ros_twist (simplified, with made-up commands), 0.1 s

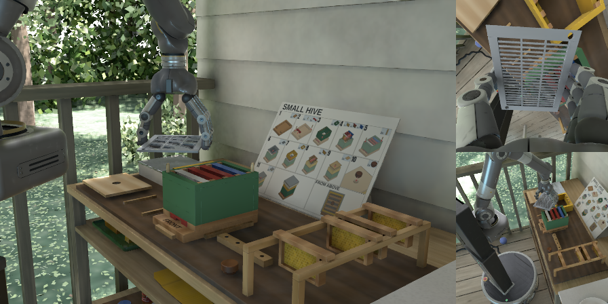R 519 -133 212, 0 1 -100, 23 -97 -1, 141, tips 0 -84 177, 30 80 179, 0 80 179, -30 80 178. Base. Camera -542 -611 445, 93 30 -23, 30 -95 0

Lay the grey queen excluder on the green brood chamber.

twist: {linear: {x: -0.027, y: -0.088, z: 0.000}, angular: {x: 0.00, y: 0.00, z: -0.70}}
gripper: {position: 0.126}
thumb: {thumb_x: 0.000, thumb_y: 0.000, thumb_z: 0.000}
index: {index_x: 0.000, index_y: 0.000, index_z: 0.000}
middle: {middle_x: 0.000, middle_y: 0.000, middle_z: 0.000}
ring: {ring_x: 0.000, ring_y: 0.000, ring_z: 0.000}
cmd_vel: {linear: {x: 0.000, y: 0.000}, angular: {z: 0.00}}
